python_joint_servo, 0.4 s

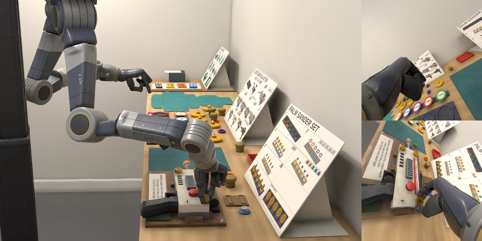R joints 79 27 -45 67 56 -85 -89, 395 -422 65, 0 0 -100, 67 75 0, 21, tips 15 27 124, 25 62 125, 6 63 125, -10 43 56, -22 42 51. L joints 21 -21 20 112 80 -56 -78, 408 275 220, 62 -16 -76, -74 20 -64, 0, tips 21 -44 80, 17 -48 124, 6 -44 74, -10 -40 66, -22 -39 59. Torso joints 796. Base. Camera -39 -1516 614, 30 91 -27, 95 -31 1
right.servo_j([1.376, 0.472, -0.783, 1.166, 0.972, -1.488, -1.559])
right.gripper.move(0.021)
right.move_thumb(0.015, 0.027, 0.124)
right.move_index(0.025, 0.062, 0.125)
right.move_middle(0.006, 0.063, 0.125)
right.move_ring(-0.010, 0.043, 0.056)
right.move_little(-0.022, 0.042, 0.051)
left.servo_j([0.361, -0.363, 0.354, 1.961, 1.390, -0.980, -1.362])
left.gripper.move(0.000)
left.move_thumb(0.021, -0.044, 0.080)
left.move_index(0.017, -0.048, 0.124)
left.move_middle(0.006, -0.044, 0.074)
left.move_ring(-0.010, -0.040, 0.066)
left.move_little(-0.022, -0.039, 0.059)
torso.move(0.796)
base.move(0.000, 0.000, 0.000)

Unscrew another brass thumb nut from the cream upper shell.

right.servo_j([1.473, 0.052, -0.693, 1.563, 0.449, -1.105, -0.748])
right.gripper.move(0.031)
right.move_thumb(0.016, 0.023, 0.124)
right.move_index(0.024, 0.069, 0.125)
right.move_middle(0.006, 0.069, 0.125)
right.move_ring(-0.010, 0.042, 0.060)
right.move_little(-0.021, 0.040, 0.057)
left.servo_j([0.361, -0.363, 0.354, 1.963, 1.389, -0.980, -1.361])
left.move_thumb(0.021, -0.044, 0.081)
left.move_index(0.017, -0.048, 0.125)
left.move_middle(0.006, -0.044, 0.075)
left.move_little(-0.022, -0.039, 0.060)
